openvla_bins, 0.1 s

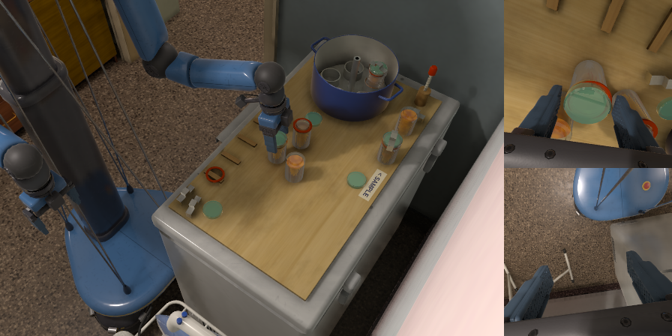R -480 113 1203, 1 57 82, 59 -66 46, 94. L 71 -81 1338, 12 61 78, 44 -74 51, 65. Base. Camera 2000, -1 -57 -82

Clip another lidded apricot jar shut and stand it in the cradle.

128 128 128 128 128 128 255 127 124 123 128 128 128 177 128 128 128
